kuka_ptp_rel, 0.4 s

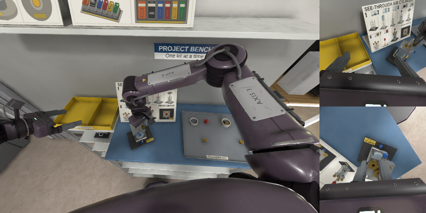R joints 102 6 -112 91 -69 12 135, 449 23 177, 0 0 -100, -63 78 0, 30. L joints 87 105 -93 121 -34 19 -107, 477 331 309, 61 -54 -57, -67 -75 0, 110. Torso joints 850. Base. Camera 131 -12 707, 64 -12 -76, -19 -98 0

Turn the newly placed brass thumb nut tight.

R: PTP_REL {A1 5.57, A2 -2.30, A3 -6.65, A4 1.62, A5 7.23, A6 4.62, A7 -39.51}
L: PTP_REL {A1 0.03, A2 -0.03, A3 0.06, A4 0.06, A5 -0.06, A6 -0.06, A7 0.07}
